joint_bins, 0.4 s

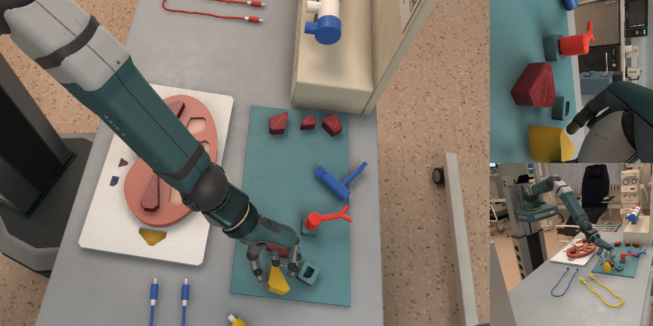R joints 4 68 72 -12 -53, 800 -75 903, 35 -51 -79, 82 57 0, 24, tips 15 21 124, 15 74 125, 7 44 65. Torso joints 752. Camera 779 -253 1664, -15 42 -90, 90 44 5

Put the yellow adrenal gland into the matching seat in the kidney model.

132 121 131 135 202 110 128 125 128 128 131 128 127 128 132 128
